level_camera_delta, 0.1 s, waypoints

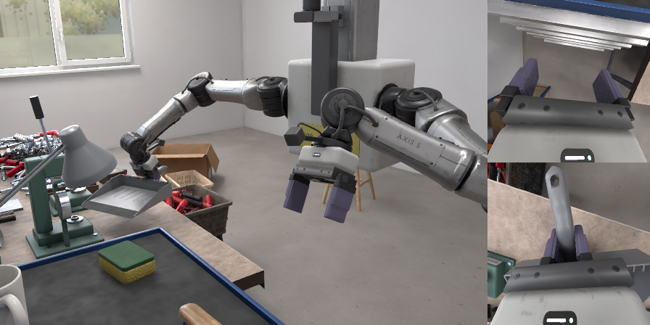R -358 530 1655, 25 86 44, 87 0 -49, 22. L 110 294 724, -32 87 -38, -55 16 82, 94. Base. Camera 660, -1 28 96, 100 3 0

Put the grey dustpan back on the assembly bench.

R479510522498495501479 L500500500500499500500 B500500500
